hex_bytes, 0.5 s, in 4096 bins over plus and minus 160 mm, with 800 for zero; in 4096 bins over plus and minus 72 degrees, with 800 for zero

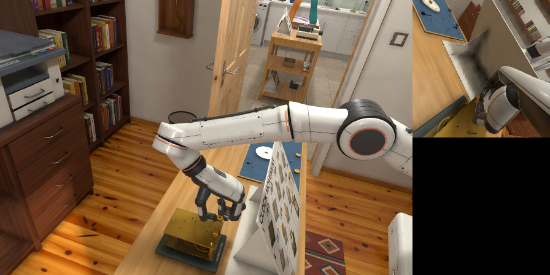R 108 635 550, 7 96 -25, 99 -4 13, 6, tips 25 45 154, 25 83 157, 9 63 96, -14 59 85, -30 57 77. Base. Camera 1537, 6 54 84, 99 -10 0

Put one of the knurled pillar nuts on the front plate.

8297F7882800800800FAB800800800800800800800800800800800800800800800800800800
